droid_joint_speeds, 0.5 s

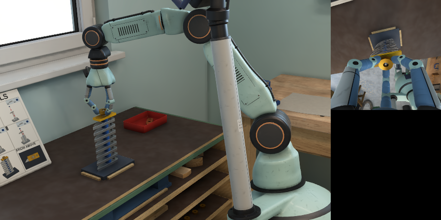R joints -35 20 73 -6 79 155, 438 294 231, -1 0 -100, -48 -88 1, 27, tips 0 -21 146, 18 12 146, -19 11 146. Torso joints 161. Base. Camera -809 1021 707, 74 -59 -32, -63 -77 -4

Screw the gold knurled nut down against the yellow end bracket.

[0.00, 0.00, 0.00, 0.00, 0.00, 0.41, 0.75, 0.000, -0.023, 0.006, 0.024, 0.012, 0.008, -0.022, 0.016, 0.008, 0.000, 0.000, 0.000, 0.000]
